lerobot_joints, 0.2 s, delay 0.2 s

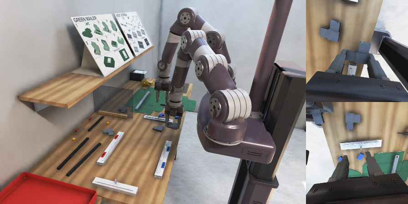R joints 16 28 16 118 0 17 68, 374 -279 149, 0 0 -100, 99 10 0, 45. L joints -57 57 -3 108 0 19 148, 277 -147 72, 0 1 -100, -100 0 0, 56. Torso joints 829. Base. Camera 158 821 681, 22 -87 -44, -97 -26 4
{"right_j1.pos": 15.8, "right_j2.pos": 28.2, "right_j3.pos": 16.2, "right_j4.pos": 118.5, "right_j5.pos": -0.2, "right_j6.pos": 16.8, "right_j7.pos": 68.5, "right_grip.pos": 48, "left_j1.pos": -57.2, "left_j2.pos": 57.5, "left_j3.pos": -3.4, "left_j4.pos": 107.7, "left_j5.pos": -0.3, "left_j6.pos": 18.7, "left_j7.pos": 147.5, "left_grip.pos": 59, "t1.pos": 828.7, "forward.pos": 0.0, "left.pos": 0.0, "turn_left.pos": 0.0}

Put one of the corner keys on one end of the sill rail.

{"right_j1.pos": 15.8, "right_j2.pos": 28.3, "right_j3.pos": 16.2, "right_j4.pos": 118.4, "right_j5.pos": -0.2, "right_j6.pos": 16.9, "right_j7.pos": 68.4, "right_grip.pos": 48, "left_j1.pos": -57.2, "left_j2.pos": 57.5, "left_j3.pos": -3.5, "left_j4.pos": 107.5, "left_j5.pos": -0.3, "left_j6.pos": 18.8, "left_j7.pos": 147.5, "left_grip.pos": 49, "t1.pos": 828.7, "forward.pos": 1.1, "left.pos": -1.3, "turn_left.pos": 0.0}
